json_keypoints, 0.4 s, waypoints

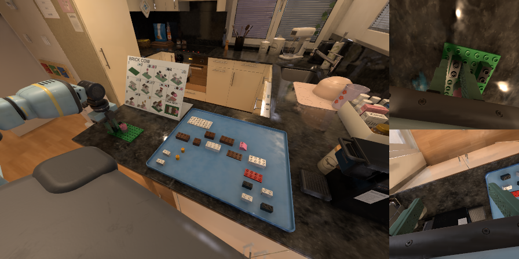R 289 -286 1168, 0 0 -100, 0 100 0, 110. L 370 642 937, 0 1 -100, 100 9 0, 22. Base. Head 30 43. Camera 151 41 1384, 64 36 -68, 49 -87 0
{"right": {"points": [288.7, -285.6, 1288.4, 288.9, -350.6, 1168.4, 288.9, -220.6, 1168.4]}, "left": {"points": [369.9, 641.3, 1057.0, 391.1, 644.0, 937.0, 349.0, 640.2, 936.9]}, "base": [0.0, 0.0, 0.000], "head": [0.518, 0.750]}

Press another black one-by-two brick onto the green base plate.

{"right": {"points": [288.7, -285.6, 1288.1, 288.8, -350.6, 1168.2, 288.9, -220.6, 1168.1]}, "left": {"points": [373.9, 609.5, 1110.6, 397.0, 612.0, 990.5, 349.9, 607.7, 990.7]}, "base": [0.0, 0.1, 0.000]}
